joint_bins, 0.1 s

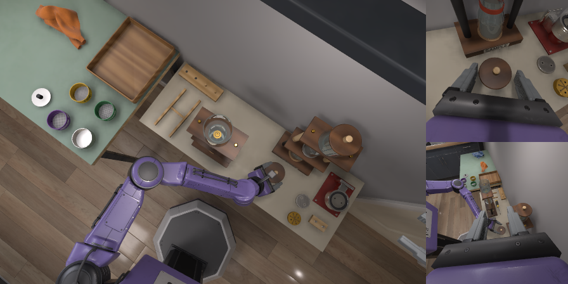R joints 165 59 37 83 14 -89 145, 504 -273 1359, 29 81 -51, 95 -29 9, 44. L joints 73 9 72 83 13 46 61, 545 -128 814, 58 -46 -68, -62 -78 1, 80. Torso joints 769. Base. Camera 428 89 1794, 13 6 -99, 45 -89 0

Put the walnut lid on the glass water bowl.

128 128 128 128 128 128 128 118 126 124 128 120 130 124 127 146 128 128 128 128
